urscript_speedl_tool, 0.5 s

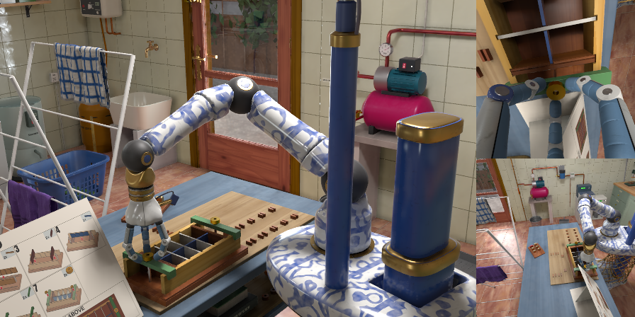R -236 674 1247, 1 100 -1, 21 -1 -98, 32, tips 0 -24 147, 21 12 146, -21 12 147. Base. Camera 785, -1 33 94, 100 2 0

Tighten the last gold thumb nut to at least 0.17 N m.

speedl(in_tool([0.001, -0.001, 0.000, 0.00, 0.01, -1.99]), a=5)
rq_move(198)
set_thumb([0.000, 0.000, 0.000])
set_index([0.000, 0.000, 0.000])
set_middle([0.000, 0.000, 0.000])
set_base([0.000, 0.000, 0.000])
